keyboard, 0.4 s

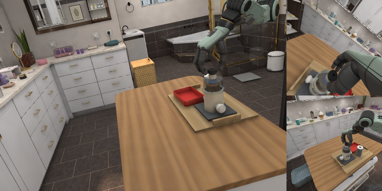R 239 278 815, 0 100 -1, -100 0 -9, 48, tips 20 22 148, 31 90 150, 8 90 150, -13 48 80. Camera 1271, -7 39 92, 98 18 0

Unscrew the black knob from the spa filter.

> e32 x7 thumb 0 5 0 index 0 -4 0 middle 0 -5 -1
